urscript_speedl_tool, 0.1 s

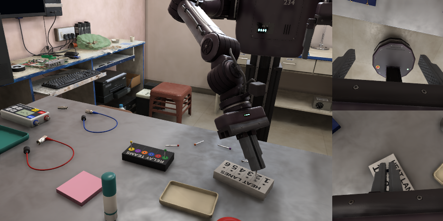R 206 330 482, 30 76 -58, -88 -1 -47, 4. L 412 125 653, 0 100 0, -95 0 30, 110. Camera 391, 1 40 92, 100 -3 0

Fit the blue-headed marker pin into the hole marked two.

speedl(in_tool([-0.013, 0.002, 0.019, 0.00, 0.00, 0.00]), a=5) # right
rq_move(255) # right
speedl(in_tool([0.000, 0.000, 0.000, 0.00, 0.00, 0.00]), a=5) # left
rq_move(0) # left
